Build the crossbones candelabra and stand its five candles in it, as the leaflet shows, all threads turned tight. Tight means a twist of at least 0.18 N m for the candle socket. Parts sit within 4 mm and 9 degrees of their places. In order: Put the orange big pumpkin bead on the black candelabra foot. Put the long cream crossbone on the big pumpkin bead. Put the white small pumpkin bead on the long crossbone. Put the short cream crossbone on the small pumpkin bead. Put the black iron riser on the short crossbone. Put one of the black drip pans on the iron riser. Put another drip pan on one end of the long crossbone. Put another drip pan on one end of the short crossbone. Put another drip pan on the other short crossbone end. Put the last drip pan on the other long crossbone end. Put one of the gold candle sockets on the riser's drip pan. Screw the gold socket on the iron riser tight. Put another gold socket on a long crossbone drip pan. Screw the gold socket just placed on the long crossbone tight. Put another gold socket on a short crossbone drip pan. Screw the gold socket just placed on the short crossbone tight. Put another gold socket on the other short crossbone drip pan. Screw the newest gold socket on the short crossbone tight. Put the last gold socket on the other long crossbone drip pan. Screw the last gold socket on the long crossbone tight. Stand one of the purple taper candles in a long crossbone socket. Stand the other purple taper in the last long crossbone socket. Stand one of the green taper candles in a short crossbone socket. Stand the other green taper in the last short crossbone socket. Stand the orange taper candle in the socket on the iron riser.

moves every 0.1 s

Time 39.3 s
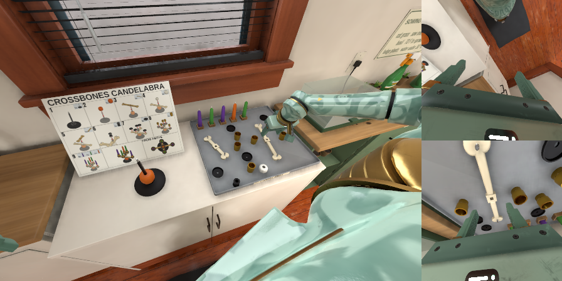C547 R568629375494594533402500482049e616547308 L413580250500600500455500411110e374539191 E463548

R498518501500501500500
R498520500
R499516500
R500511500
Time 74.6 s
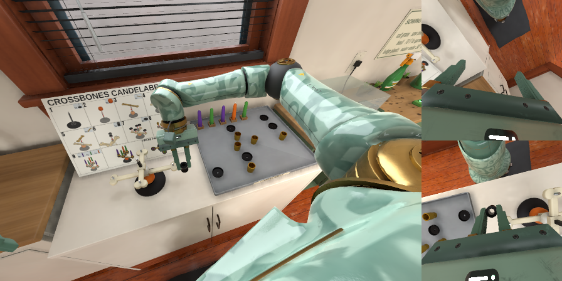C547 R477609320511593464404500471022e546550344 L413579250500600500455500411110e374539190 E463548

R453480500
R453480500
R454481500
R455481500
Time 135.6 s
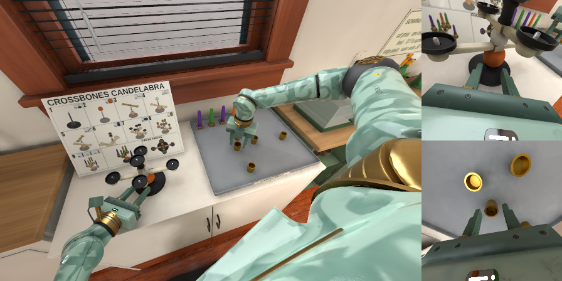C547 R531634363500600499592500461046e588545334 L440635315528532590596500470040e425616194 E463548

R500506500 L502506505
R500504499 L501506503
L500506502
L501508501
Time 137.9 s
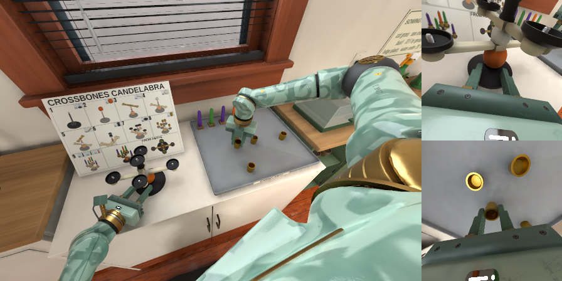C547 R530631363500600500592500461029e589545335 L440637318528530591596500471041e424616196 E463548

R478467492500491500500
R466475487499486500500
R457482483499482499500
R454484482500481500500e463488515
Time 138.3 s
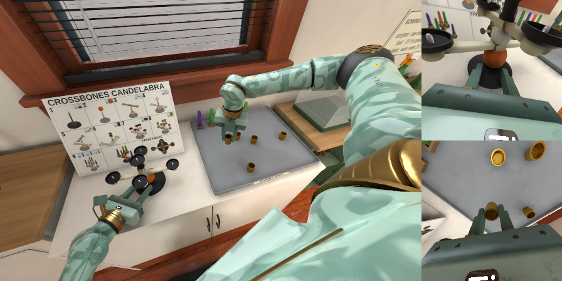C547 R519620359500600500597500476029e582540338 L440637318528530591596500471041e424616196 E463548

R453485482500481500500
R453484482500481500500
R453484482499481501500
R454484482499481501500
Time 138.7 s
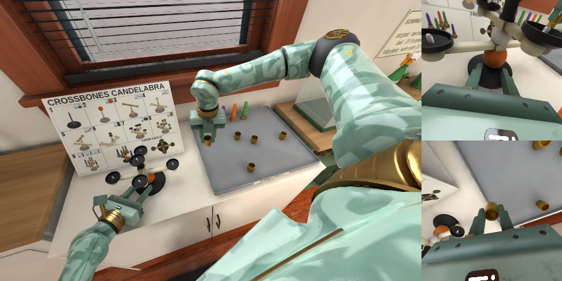C547 R499613351501600500600499506029e564535343 L440636318528530591596500471041e425616196 E463548

R454484481500481500500
R454484482500481500500
R454484482500481501500
R454484482500481501500
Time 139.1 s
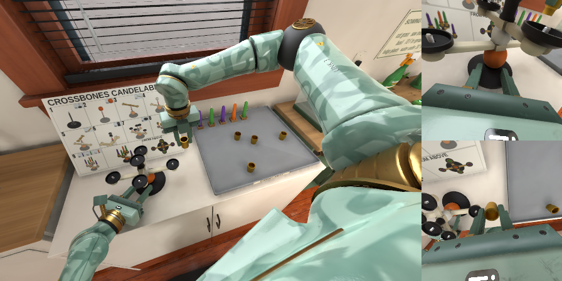C547 R476605342500600500592500538029e545531344 L440636318528530591596500471041e425616196 E463548

R454484482500481500500
R453484482500481500500
R454484482500481501500
R455485482500481501500
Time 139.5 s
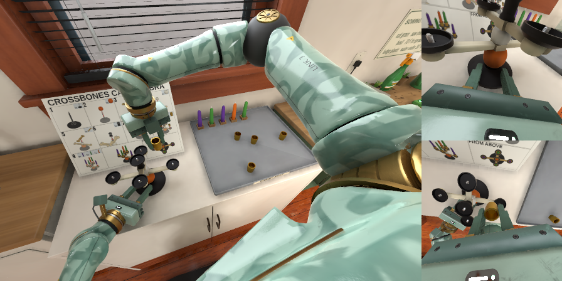C547 R456597334501600500577500563029e525527340 L440636318528530591596500471041e425616196 E463548

R458486484500483501500 L501509500
R465489487500486500500
R476496492500490500500
R488504496500495501500
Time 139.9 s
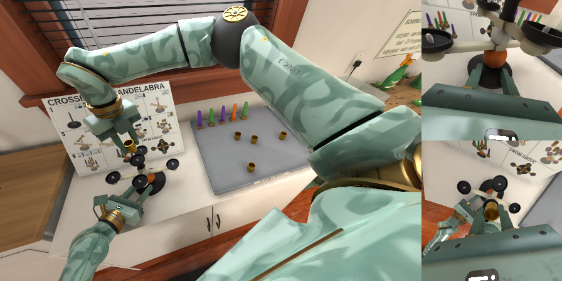C547 R441593328501600500563500578029e511526333 L440636318528530591596500471041e425616196 E463548

R496507499500498501500
R499506501
R499504501
hold
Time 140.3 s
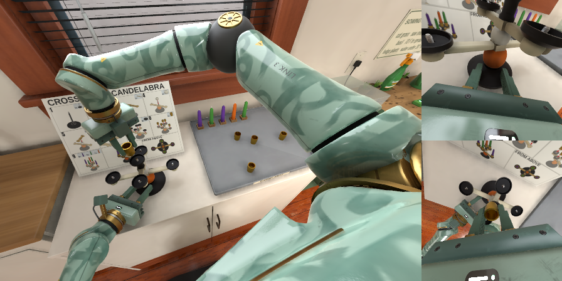C547 R439595327500600500560500580029e510527332 L440636318528530591596500471041e425616196 E463548

hold
hold
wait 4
R503501498
R507502496
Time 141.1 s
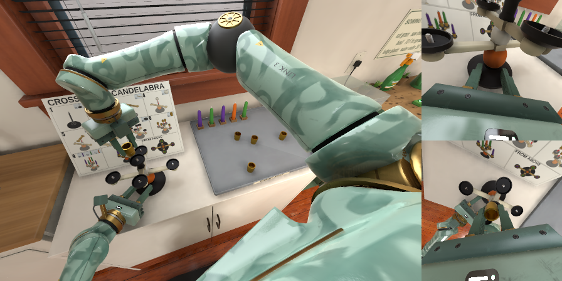C547 R440595327500600500560500580029e510527333 L440636318528530591596500471041e425616196 E463548

R509504495
R509506495
R505507497
R502507499500501500500
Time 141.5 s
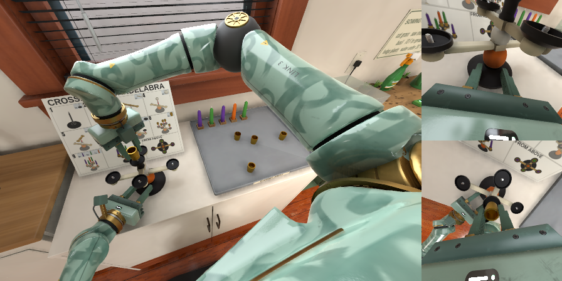C547 R443598325500600500561500580029e513528334 L440636318528530591596500471041e425616196 E463548

R500505500500504500500
R500503501500507500500
R500502501499510500500
R500503501499513500500
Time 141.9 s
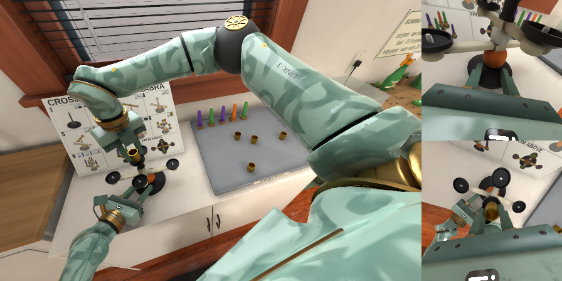C547 R443599325500600500568500573029e513529335 L440636318528530591596500471041e425616196 E463548

R499503501500516499500
R499503500500516499500
R500503500500514500500
R500502501500511501500
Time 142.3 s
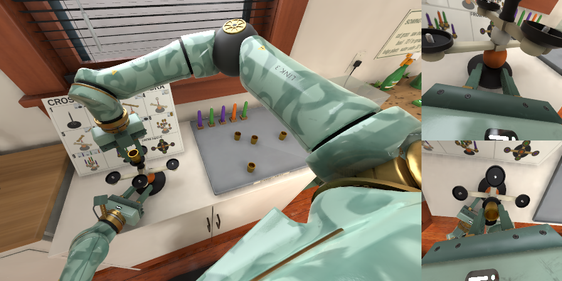C547 R443601324500600500583500555029e513530335 L440636318528530591596500471041e425616196 E463548

R500501501500508500500
R500501501500505500500
hold
hold
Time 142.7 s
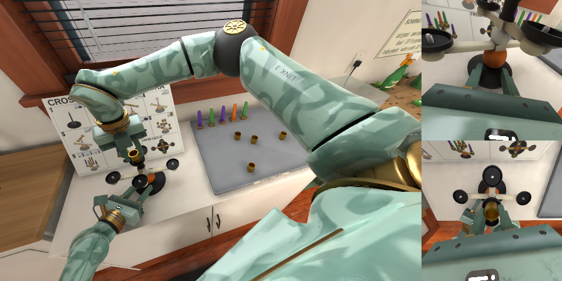C547 R443601325500600500587500548029e513530335 L440636318528530591596500471041e425616196 E463548

R500501501499500500490
hold
R500501501500504500500
R500501501500523500500
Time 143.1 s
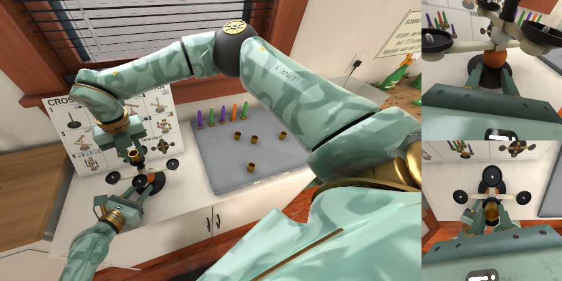C547 R443601325500600500589500546029e513530335 L440636318528530591596500471041e425616196 E463548

R500501501499544500500
R499501501499553500500
R499501501499554500500
R500501501499554500500
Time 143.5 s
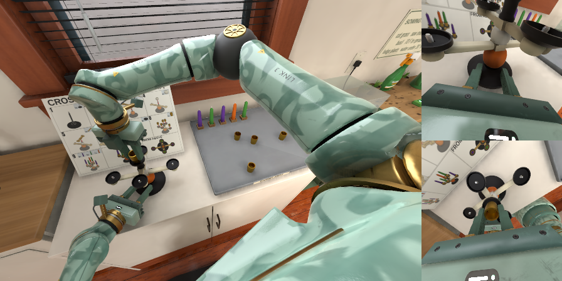C547 R443601324500600500597500475029e513532335 L440636318528530591596500471041e425616196 E463548

R500501501499555500500
R500501501499555500500
R500501501499555500500
R500501502499555500500
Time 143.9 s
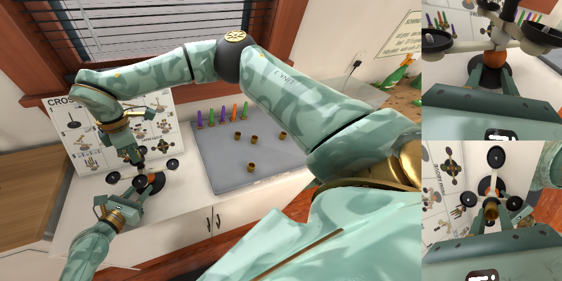C547 R443601325500600500546500411029e513535336 L440636318528530591596500471041e425616196 E463548

R500501502499554500500
R500501502499554499500e501511501
R500501502499555499500
R500501502499555500500
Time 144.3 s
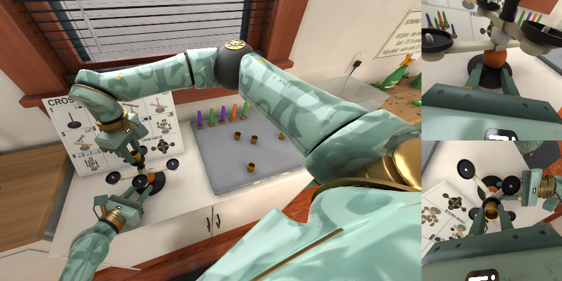C547 R443601325500600500466501406029e513539336 L440637318528530591596500471041e425616196 E463548

R500501502499555500500
R500501502499555500500
R500501502499555500500
R500501502499555500500
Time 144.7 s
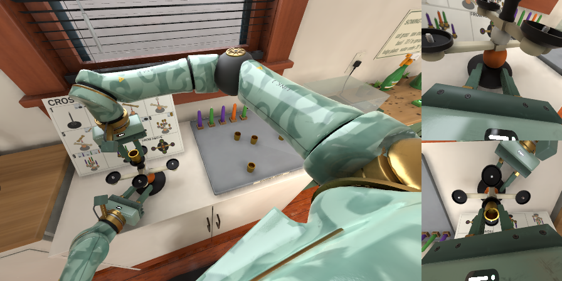C547 R443601325501600501407501462029e514542336 L440637318528530591596500471041e425616196 E463548

R500500502499555500500
R500500502499554500500
R501500502499554501500
R501500502499555500500
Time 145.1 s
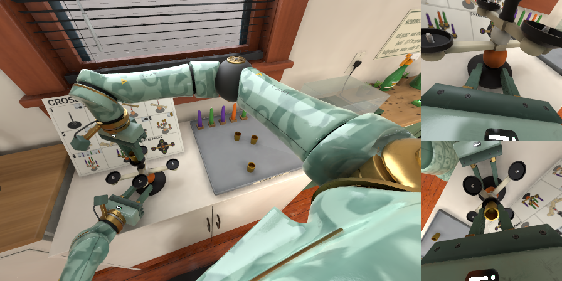C547 R443601325501600500406501533029e514546337 L440637318528530591596500471041e425616196 E463548

R500500502499555500500e500515499
R500500502499555500500
R500500502499555500500
R500500502499555500500
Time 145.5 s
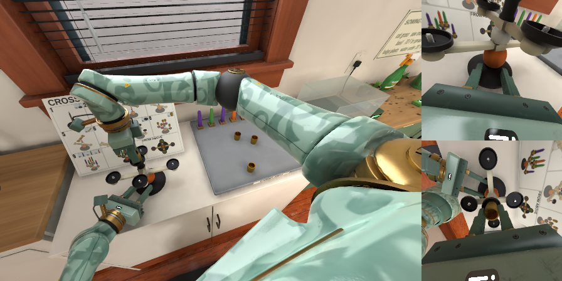C547 R443601325500600500461500592029e514552336 L440637318528530591596500471041e425616196 E463548

R500500502499551500500
R500500502499531500500
R500500502500511500500
hold
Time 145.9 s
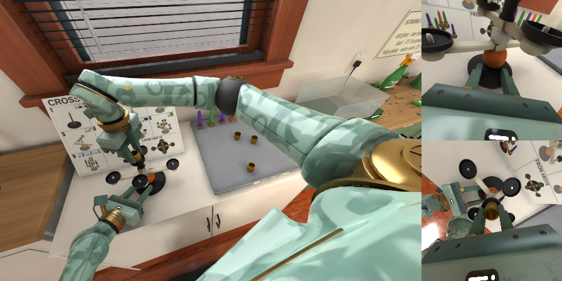C547 R443601324500600500519500598029e514556335 L440637318528530591596500471041e425616196 E463548

hold
R500500502500499500510
hold
hold
